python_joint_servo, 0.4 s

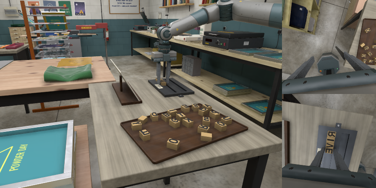R joints 51 107 -76 80 -75 69 -95, 267 -840 28, 0 0 -100, -92 40 0, 41. L joints 101 3 -82 85 -80 99 -97, 565 -98 219, 0 0 -100, 0 -100 0, 128. Torso joints 682. Base. Camera 1047 -86 361, -59 -72 -35, -77 64 -1
right.servo_j([0.887, 1.870, -1.328, 1.400, -1.301, 1.199, -1.653])
right.gripper.move(0.041)
left.servo_j([1.755, 0.055, -1.435, 1.483, -1.399, 1.729, -1.687])
left.gripper.move(0.128)
torso.move(0.682)
base.move(0.000, 0.000, 0.000)

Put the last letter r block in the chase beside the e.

right.servo_j([0.883, 1.894, -1.235, 1.510, -1.342, 1.264, -1.693])
left.servo_j([1.755, 0.055, -1.435, 1.483, -1.399, 1.729, -1.688])
